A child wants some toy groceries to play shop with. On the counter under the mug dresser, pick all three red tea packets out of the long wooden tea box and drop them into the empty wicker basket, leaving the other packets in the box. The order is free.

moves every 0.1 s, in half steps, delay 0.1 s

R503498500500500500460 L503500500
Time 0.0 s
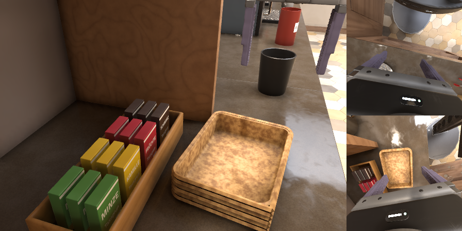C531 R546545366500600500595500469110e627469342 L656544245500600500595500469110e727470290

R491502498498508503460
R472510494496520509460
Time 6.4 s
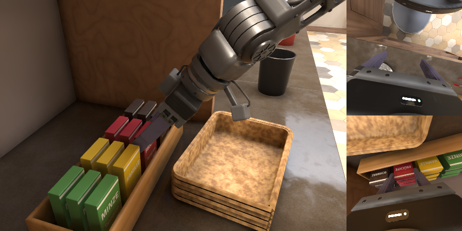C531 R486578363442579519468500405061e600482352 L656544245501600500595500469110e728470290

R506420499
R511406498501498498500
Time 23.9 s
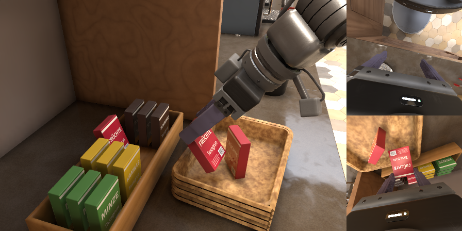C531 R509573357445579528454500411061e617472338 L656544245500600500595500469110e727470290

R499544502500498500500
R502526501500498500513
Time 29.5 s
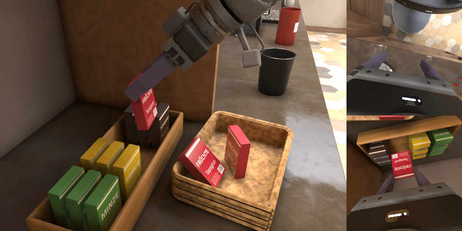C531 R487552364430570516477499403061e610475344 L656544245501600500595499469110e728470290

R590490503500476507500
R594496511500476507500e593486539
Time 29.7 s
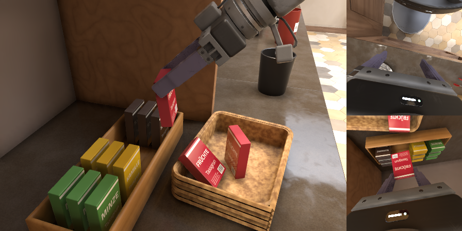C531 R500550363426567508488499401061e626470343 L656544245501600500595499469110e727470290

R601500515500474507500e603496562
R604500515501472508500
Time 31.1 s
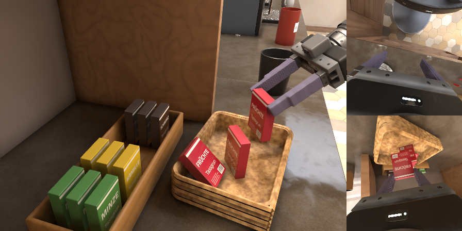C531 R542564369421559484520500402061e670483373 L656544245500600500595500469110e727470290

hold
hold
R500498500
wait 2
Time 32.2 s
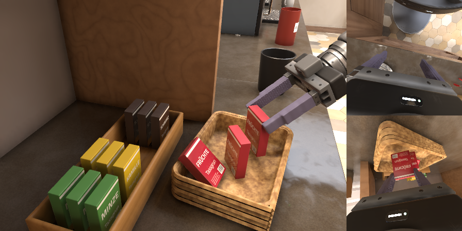C531 R541575369421559483521500402061e666490385 L656544245500600500595500469110e727470290

R501512498
R501502498
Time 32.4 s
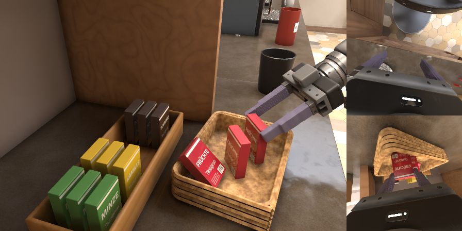C531 R541579369421558483521500402061e665493389 L656544245500600500595500469110e727470290

hold
hold
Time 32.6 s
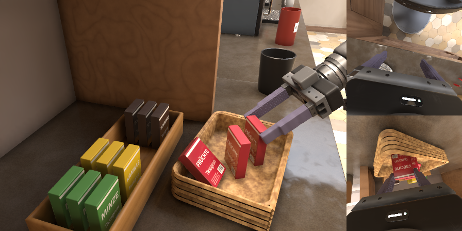C531 R541579369421559483521500402064e665493389 L656544245500600500595500469110e727470290

hold
hold
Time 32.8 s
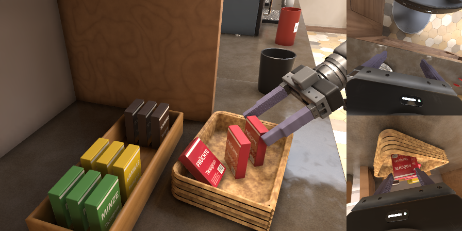C531 R541579369421559483521500402074e665493389 L656544245500600500595500469110e727470290

hold
hold
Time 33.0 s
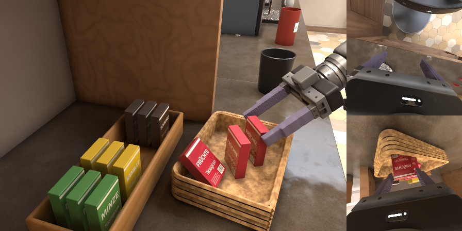C531 R541579369421559483521500402074e665493388 L656544245500600500595500469110e727470290

hold
hold
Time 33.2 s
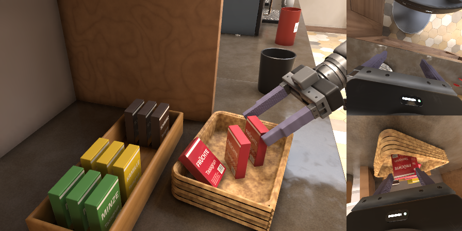C531 R541579369421559483521500402074e665493388 L656544245500600500595500469110e727470290

hold
hold
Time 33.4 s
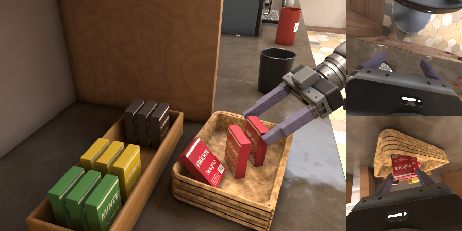C531 R541579369421559483521500402074e665493388 L656544245500600500595500469110e727470290

hold
R507476500
R513450502501500498511
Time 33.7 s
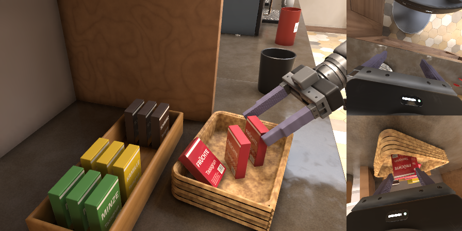C531 R541578369421559483521500402074e666491386 L656544245500600500595500469110e727470290

R516430502500500493500
R513418500502500487500e496422375
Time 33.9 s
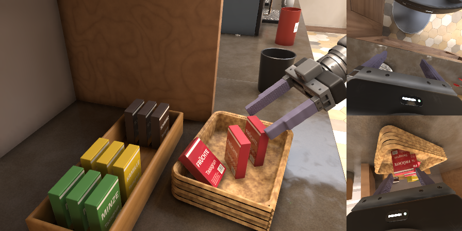C531 R542574369421559483521500402074e667488382 L656544245501600500595500469110e727470290

R510420500504500481500
R507430498504500475500
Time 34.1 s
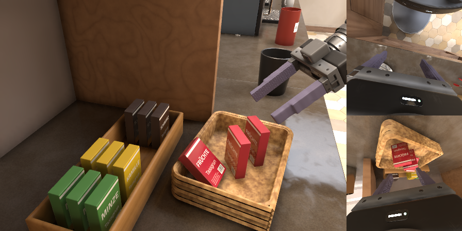C531 R544562370426565485520500402085e666476361 L656544245500600500595500469110e727470290

R504446498503500480500
R503460500501500488500
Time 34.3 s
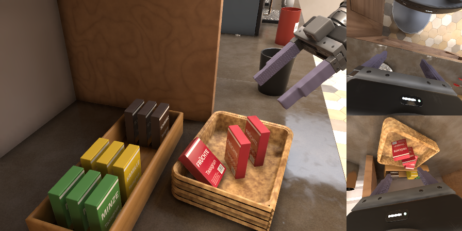C531 R544557370431571486520500402085e664473354 L656544245500600500595500469110e727470290

R504476501501500496500
hold
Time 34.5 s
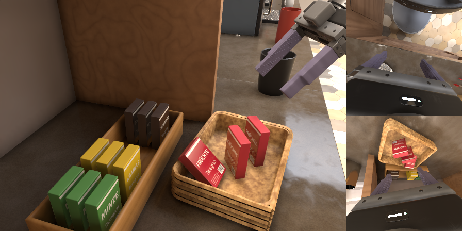C531 R545553370435574487520500402085e662472349 L656544245500600500595500469110e727470290

R500498500
hold
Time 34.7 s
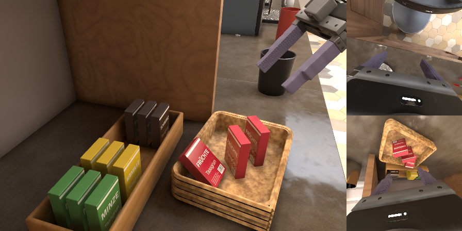C531 R545552370435575487520500402085e662471348 L656544245500600500595500469110e727470290

hold
hold
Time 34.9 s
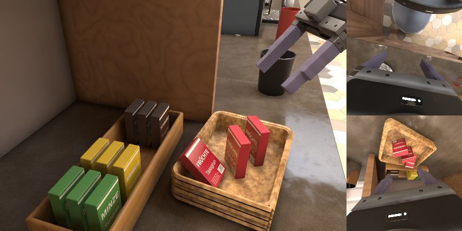C531 R545552370435575487520500402085e662471349 L656544245500600500595500469110e727470290

hold
hold
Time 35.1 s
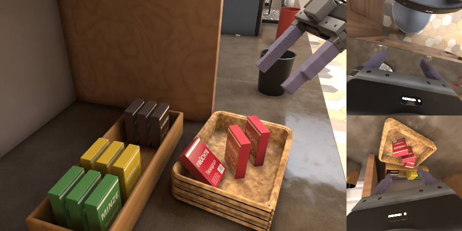C531 R545552370435575487520500402085e662471349 L656544245500600500595500469110e727470290

hold
hold
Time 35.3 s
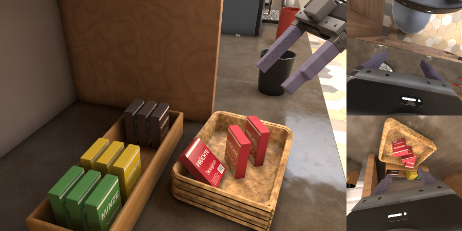C531 R545552370435575487520500402085e662471349 L656544245500600500595500469110e727470290

hold
hold
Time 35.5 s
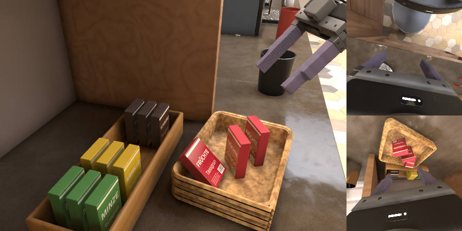C531 R545552370435575487520500402085e662471349 L656544245500600500595500469110e727470290

done
